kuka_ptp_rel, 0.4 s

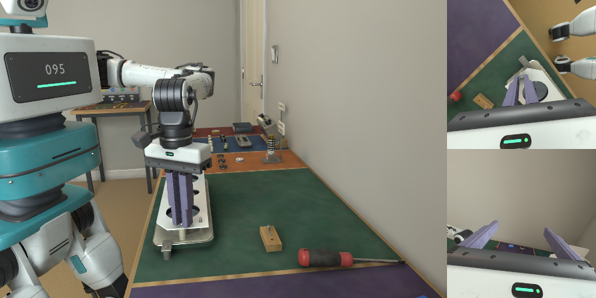R joints 40 53 26 139 -103 83 17, 428 -273 496, 91 41 -7, 42 -90 11, 128. L joints 83 11 -88 89 83 -91 162, 442 -7 68, 0 0 -100, -100 9 0, 14. Torso joints 337. Base. Camera 737 -504 395, -35 89 -29, 93 36 -3

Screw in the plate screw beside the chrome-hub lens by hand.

R: PTP_REL {A1 -0.12, A2 -0.09, A3 0.10, A4 0.05, A5 -0.03, A6 0.02, A7 -0.07}
L: PTP_REL {A1 0.25, A2 -0.26, A3 -0.32, A4 -0.38, A5 0.30, A6 0.04, A7 4.49}
